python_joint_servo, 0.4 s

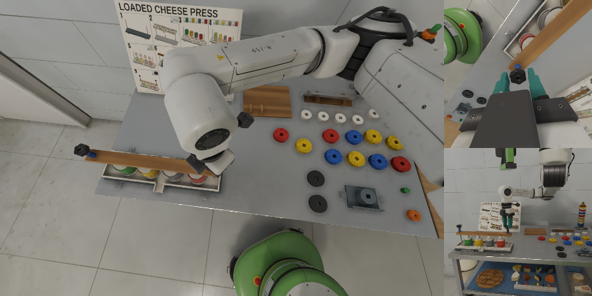R joints 36 72 -94 127 -107 97 157, 607 150 180, 0 0 -100, 92 39 0, 42. Torso joints 488. Base. Head -24 69. Camera 493 172 583, 33 -15 -93, -41 -91 0
arm.servo_j([0.631, 1.259, -1.644, 2.216, -1.868, 1.697, 2.745])
arm.gripper.move(0.042)
torso.move(0.488)
base.move(0.000, 0.000, 0.000)
head.move(-0.419, 1.200)

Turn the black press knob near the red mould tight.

arm.servo_j([0.609, 1.362, -1.706, 2.213, -1.821, 1.589, 1.984])
